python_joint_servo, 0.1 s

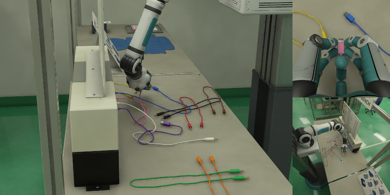R joints -17 88 66 -39 67 -57, 527 -6 54, -29 -70 -66, -34 71 -61, 23, tips 0 -25 147, 23 -8 147, 10 8 146, 13 -17 93, -12 -7 145. Torso joints 970. Base. Camera 752 1894 716, -12 -93 -35, -99 12 0
arm.servo_j([-0.302, 1.542, 1.157, -0.682, 1.173, -0.994])
arm.gripper.move(0.023)
arm.move_thumb(0.000, -0.025, 0.147)
arm.move_index(0.023, -0.008, 0.147)
arm.move_middle(0.010, 0.008, 0.146)
arm.move_ring(0.013, -0.017, 0.093)
arm.move_little(-0.012, -0.007, 0.145)
torso.move(0.970)
base.move(0.000, 0.000, 0.000)

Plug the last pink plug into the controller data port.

arm.servo_j([-0.304, 1.518, 1.215, -0.727, 1.136, -0.987])
arm.gripper.move(0.008)
arm.move_middle(-0.001, -0.001, 0.138)
arm.move_ring(0.013, -0.017, 0.094)
arm.move_little(0.000, 0.000, 0.138)
